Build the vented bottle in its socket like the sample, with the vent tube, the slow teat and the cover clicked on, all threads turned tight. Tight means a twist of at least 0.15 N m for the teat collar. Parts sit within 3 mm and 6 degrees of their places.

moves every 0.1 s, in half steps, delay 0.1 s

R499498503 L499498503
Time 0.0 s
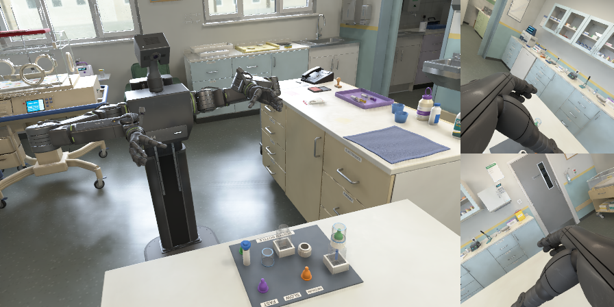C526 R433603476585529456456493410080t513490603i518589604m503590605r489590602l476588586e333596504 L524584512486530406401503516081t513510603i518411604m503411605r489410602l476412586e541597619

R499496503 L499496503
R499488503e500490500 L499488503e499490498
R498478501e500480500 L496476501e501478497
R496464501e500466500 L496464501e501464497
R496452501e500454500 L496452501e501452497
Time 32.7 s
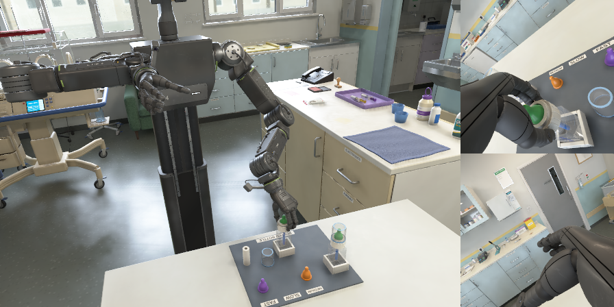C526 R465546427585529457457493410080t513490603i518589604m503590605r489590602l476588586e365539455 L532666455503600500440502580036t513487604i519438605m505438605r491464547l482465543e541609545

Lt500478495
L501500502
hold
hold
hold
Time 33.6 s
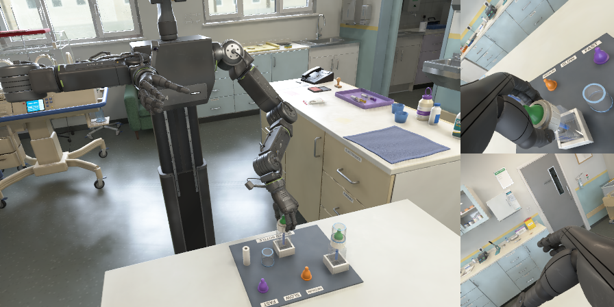C526 R464546427585529457457493410080t513490603i518589604m503590605r489590602l476588586e365539455 L532666455502600501455501589036t512486604i519438605m505438605r491464547l482465543e544607545

L498502505501626502500
L499502504501626502500
L504502505499618503500
L508502504499610503500t503479496i500510498
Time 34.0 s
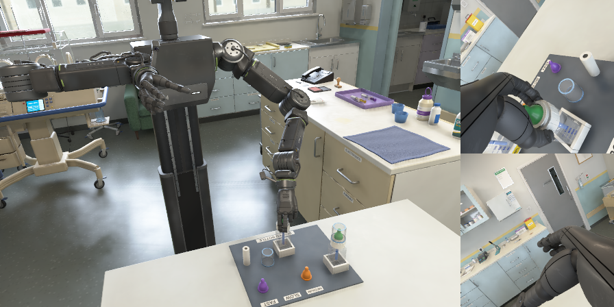C526 R465546427585529456457493410080t513490603i518589604m503590605r489590602l476588586e365539455 L531666455502600500525499597036t511486604i519438605m505438605r491464547l482465543e556595544

L507502502498608501500
L501500502499616503500
L497500503499622503500
L497500503499614504500
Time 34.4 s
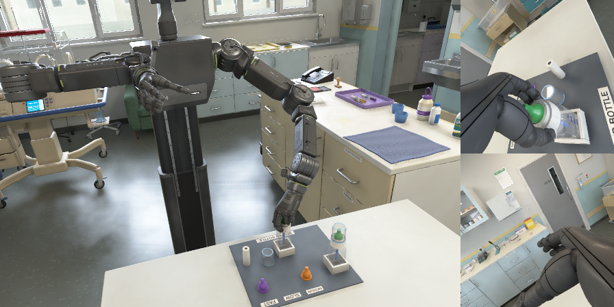C526 R464546427585529456457493410080t513490603i518589604m503590605r489590602l476588586e365539455 L532666455503600499578499563036t513486604i520437605m505438605r491464547l482465543e557588535

L497500503499592504500t500486498i499507499m500508498
L499498503501556502500t500497500i500502500m500502500
Lt500501500i500499500m500499500
Lt500501500i500498500m500498500
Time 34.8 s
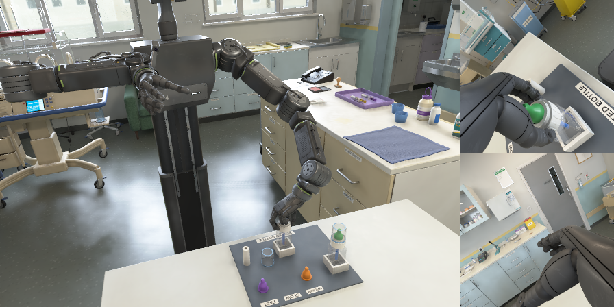C526 R465547426585529457457493410080t513490603i518589604m503590605r489590602l476588586e365539455 L532666455500600498598500519037t514487605i520437605m505438605r491464547l482465543e550590524

L499500504500494500500t500501500i500498500m500498500
L499498503500468500500t500502500i500498500m500498500e517496524
L499498503500436500500t500505500i500495500m500494500r500500501l500500501
L499498503500404500500t499504500r500501504l500500503
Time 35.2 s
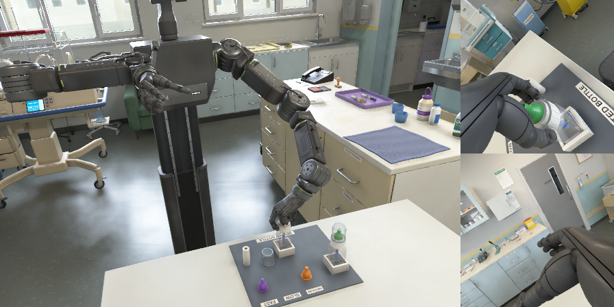C526 R465546427585529457457493410080t513490603i518589604m503590605r489590602l476588586e365539455 L532666455500600498596500527042t514489605i520434605m505435605r491464547l482465543e551590524

L499498504500384500500t499502500r500501503l500501503
L498498505500380500500r500501505l501502505
L494496502499386503500r500501504l501502503e518506555
L492496501497388503500r500501504e491540558
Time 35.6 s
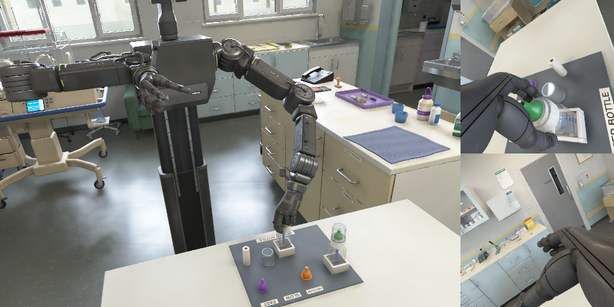C526 R465546427585529457457493410080t513490603i518589604m503590605r489590602l476588586e365539455 L532666455503600501561497579049t513492605i520430605m505430605r491466552l482466547e558588536

L493496498497382503500r500500502l500500501
L499496498496372501500l500500502
L504494499496360499500r500500501
L504496501495358498500
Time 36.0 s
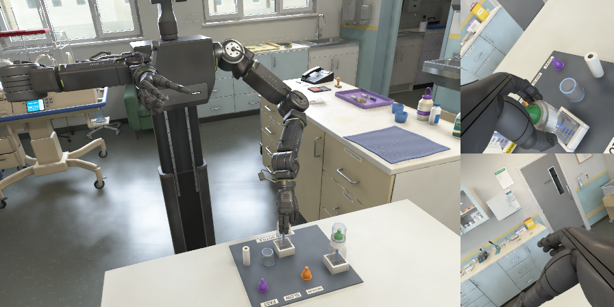C526 R465546427585529457457493410080t513490603i518589604m503590605r489590602l476588586e365539455 L531666455500600502498498600049t513492605i520430605m505430605r491466555l482467550e555596545

L504496501497370497500
L503498503497394497500e425554474
L501500504499434498500
L499500504
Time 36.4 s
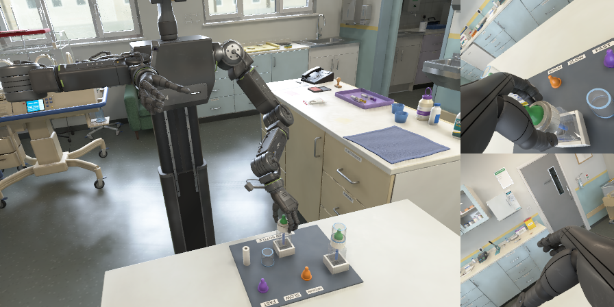C526 R464546427585529457457493410080t513490603i518589604m503590605r489590602l476588586e365539455 L532666455500600499434500575049t513492605i520430605m505430605r491466556l482467550e541609545

L499500504502488499500
hold
hold
Lm500501500
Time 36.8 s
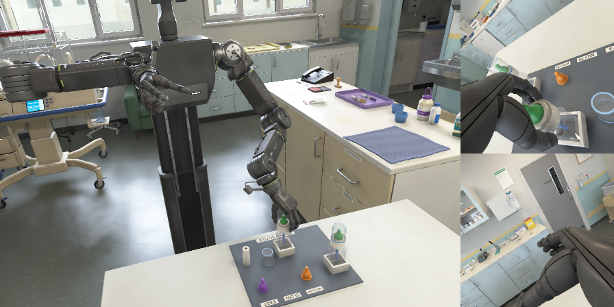C526 R465546427585529457457493410080t513490603i518589604m503590605r489590602l476588586e365539455 L532666455500600500427500568049t513492605i520430605m505430605r491466556l482467550e538611544

L501500502t500494500i500505500m500505500
L501502504t500490500
Lt500494500i500505500m500505500
Lt500496500i500505500m500505500
Lt500497499i499503499m500502499
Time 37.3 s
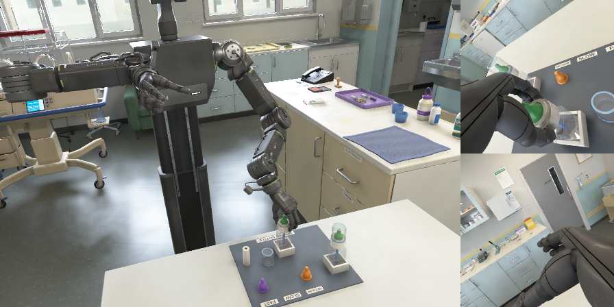C526 R465546427585529457457493410080t513490603i518589604m503590605r489590602l476588586e365539455 L532666455500600500427500568039t513486605i520434605m505434605r491466556l482467550e538611544

L501500502500504500500t501488497i499506499m500505498r500500498l501500498
L501500502500524500500t501479495i499508498m500508497
L501498502500550500500t501479495i499509499m500509498r500500497
L499498503500582500500t501479495i499511498m500510497l501500498
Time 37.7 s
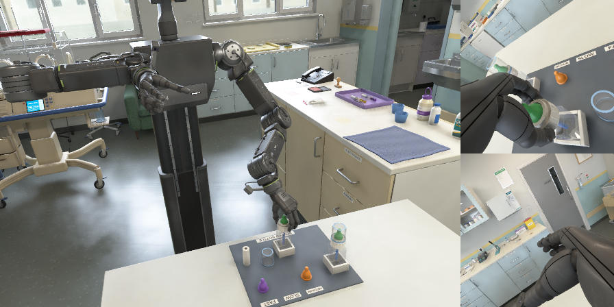C526 R464546427585529457457493410080t513490603i518589604m503590605r489590602l476588586e365539455 L532666455500600500430500571036t513485604i520436605m505436605r491466554l482467549e539611544

L501498502500604500500r500500498
L501500502500618500500r500500498l500500498
L501500504501622502500r500500498l500500498e577416483
L501500504499618503500
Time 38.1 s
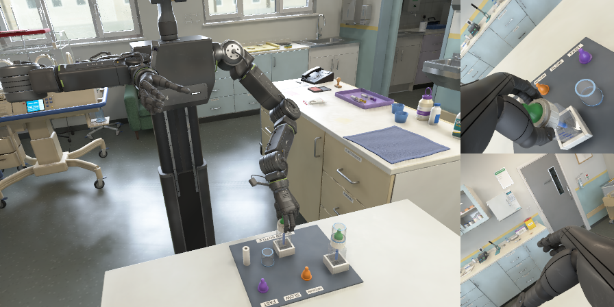C526 R465546427585529457457493410080t513490603i518589604m503590605r489590602l476588586e365539455 L532666455501600501476499597036t513484604i520436605m505436605r492466552l483467547e549603547

L503500503499612503500m500510498r500500498l500500498
L505500502499608503500
L507500502500606500500
L503498501499610503500r500499498l500499499
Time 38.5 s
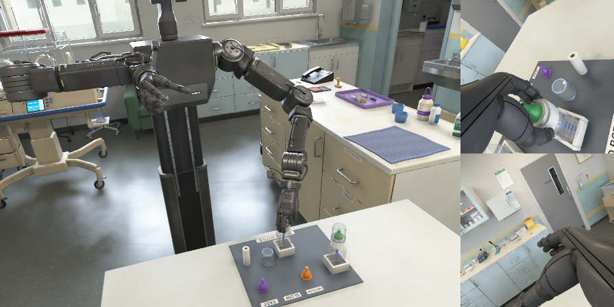C526 R465546427585529456457493410080t513490603i518589604m503590605r489590602l476588586e365539455 L532667455501600501542499591036t513484604i520436605m505436605r492467550l482467545e558590540

L500498500499616503500
L498498501499614504500
L498498501499602503500
L496498501501578502500t500489498i499506499m500506499
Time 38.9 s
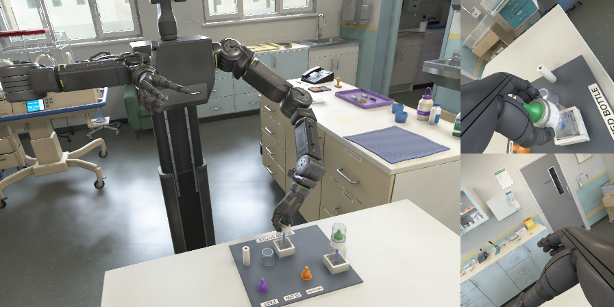C526 R464546427585529456457493410080t513490603i518589604m503590605r489590602l476588586e365539455 L532667455501600500588499548036t513484604i520436605m506436605r492466548l482466544e554590530

L496496501500546500500t500499500i500501500m500501500
Lt500501500i500499500m500499500
Lt500501500i500498500m500498500
L499498504502490499500t500501500i500498500m500498500
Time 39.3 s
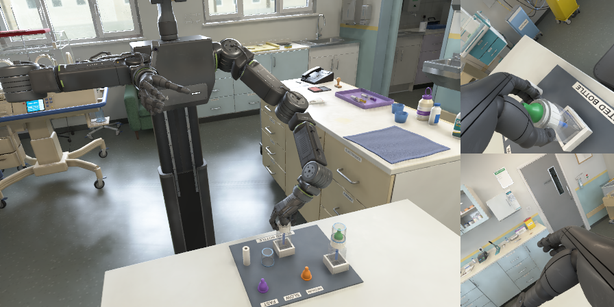C526 R465546426585529457457493410080t513490603i518589604m503590605r489590602l476588586e365539455 L532666455500600499599500516038t514486604i520435605m506435605r492466548l482466544e549591522

L499498503500466500500t500502500i500497500m500497500
L501498502500438500500t500505500i500496500m500495500r500500502l500500501
L501498502500410500500t499505500r500501505l500500503e544494569
L501498504500392500500t499503500m500498500l500501502
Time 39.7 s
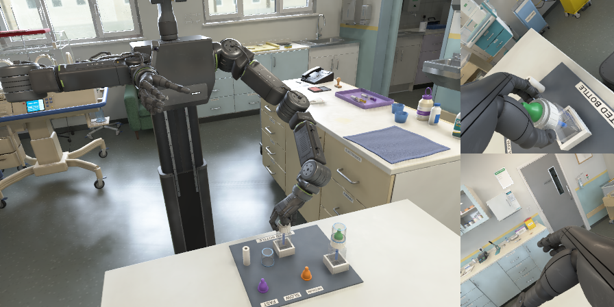C526 R465546427585529457457493410080t513490603i518589604m503590605r489590602l476588586e365539455 L532666455501600500595499531044t514488604i520432605m506431605r492466548l482466544e551591526

L499498504498386501500l501502503
L496498506498388501500r500500502l501501503e527494556
L491496503497390503500r500500502l501501502e500528559
L490494501497390503500e475558560
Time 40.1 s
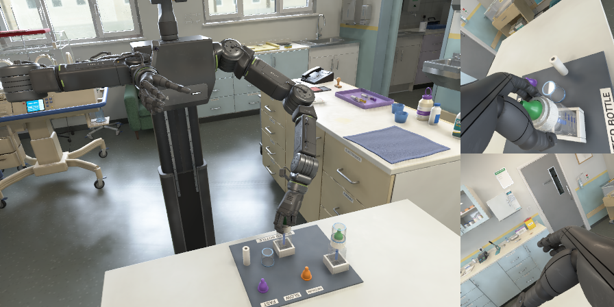C526 R465546427585529457457493410080t513490603i518589604m503590605r489590602l476588586e365539455 L533667455502600502559497581049t513491604i520430605m506429605r492467553l482468547e558589537

L496496499496384501500r500500501l500500501
L501496497496376499500r500499501
L504496499497372497500
L504496501497372497500l500500501
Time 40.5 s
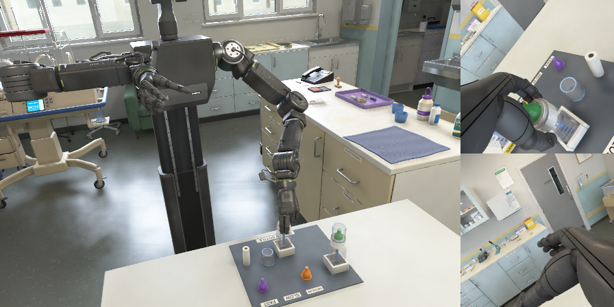C526 R465546427585529457457493410080t513490603i518589604m503590605r489590602l476588586e365539455 L531667455499600502498498600049t513491604i520430605m506429605r492467555l482468549e553599546

L503498501499386496500
L501500504499406498500e429546472
L499500504501438497500
hold
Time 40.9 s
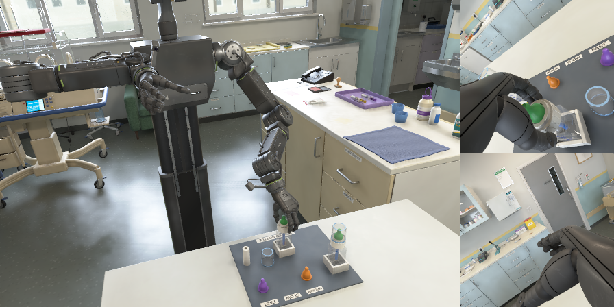C526 R465546427585529457457493410080t513490603i518589604m503590605r489590602l476588586e365539455 L532666455499600500437500578049t513491604i520430605m506429605r492466555l482468550e539611546

hold
L499500503500496500500
hold
hold
